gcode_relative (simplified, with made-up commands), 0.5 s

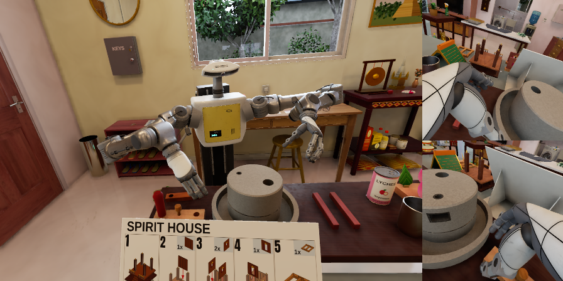R 595 -201 131, -10 37 -93, 99 16 -4, 57, tips 13 16 134, 25 91 136, 6 86 136, -11 86 131. L 579 179 209, 18 -72 -67, -97 -26 2, 104, tips 9 11 133, 25 -111 135, 6 -112 135, -11 -113 131. Base. Camera 1190 -239 570, -90 14 -41, 19 98 -7

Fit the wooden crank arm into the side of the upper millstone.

T1 G91 G1 X-81.6 Y-57.1 Z-45.0 A-8.9 B-2.9 C-11.9 S43.2
T1 M100 (thumb) 0.0 4.9 -0.4
T1 M100 (index) 0.0 -6.0 -0.4
T1 M100 (middle) 0.0 -4.0 -1.0
T2 G91 G1 X0.4 Y13.6 Z4.7 A-1.8 B-1.3 C-3.1 S103.7
